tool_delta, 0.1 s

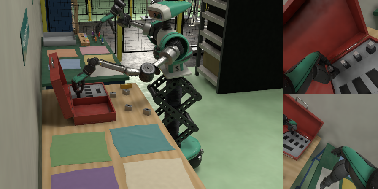R -238 576 2330, 0 100 0, -98 0 -19, 96, tips 15 -12 123, 21 106 124, 4 106 125, -13 107 122, -28 104 102. L -380 862 1947, 0 100 0, 96 0 27, 6, tips 16 -32 125, 15 -61 125, 7 -45 63, -10 -43 56, -22 -42 51. Base. Camera 951, 1 41 91, 100 -2 0

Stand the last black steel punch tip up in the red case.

R500500500 L500501504500500500494t501486496i502514496m500500500r500500500l500500500 B500500500
